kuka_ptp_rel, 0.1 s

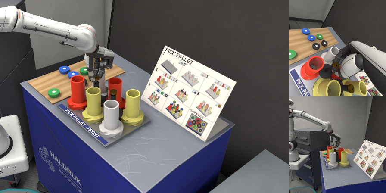R joints -8 -1 116 22 47 -71, 553 168 185, -2 0 -100, 71 71 -1, 22, tips 21 42 176, 34 85 178, 9 86 177, -15 61 80, -31 60 72. Torso joints 462. Base. Camera 166 -1123 1053, 36 72 -59, 91 -41 6

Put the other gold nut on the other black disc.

PTP_REL {A1 0.04, A2 0.12, A3 -0.01, A4 0.12, A5 -0.08, A6 -0.12}
GRIP(7.0)
